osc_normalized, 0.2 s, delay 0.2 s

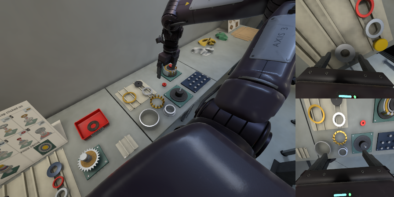R 416 -462 282, 0 0 -100, 0 -100 0, 110. L 309 380 49, 0 0 -100, -61 -80 0, 86. Base. Camera 111 -49 674, 46 -41 -79, -66 -75 0

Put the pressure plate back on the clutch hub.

[0.000, 0.000, 0.000, 0.000, 0.000, 0.000, -1.00, 0.003, -0.002, -0.003, 0.000, 0.000, 0.000, -0.56, 0.000, 0.000, 0.000]
